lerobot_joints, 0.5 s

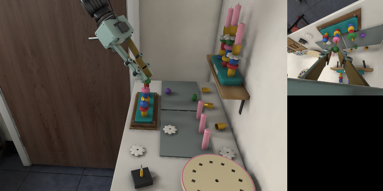R joints -58 48 102 -64 51 140, 646 552 180, 60 -35 -72, 50 86 0, 30. Torso joints 158. Base. Camera 711 -254 599, -7 84 -54, 100 8 -1
{"j1.pos": -58.3, "j2.pos": 48.0, "j3.pos": 102.1, "j4.pos": -63.8, "j5.pos": 50.8, "j6.pos": 139.9, "grip.pos": 17, "t1.pos": 158.2, "forward.pos": 0.0, "left.pos": 0.0, "turn_left.pos": 0.0}

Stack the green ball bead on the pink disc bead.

{"j1.pos": -58.3, "j2.pos": 50.3, "j3.pos": 102.0, "j4.pos": -65.5, "j5.pos": 49.7, "j6.pos": 142.6, "grip.pos": 14, "t1.pos": 158.2, "forward.pos": 0.0, "left.pos": 0.0, "turn_left.pos": 0.0}
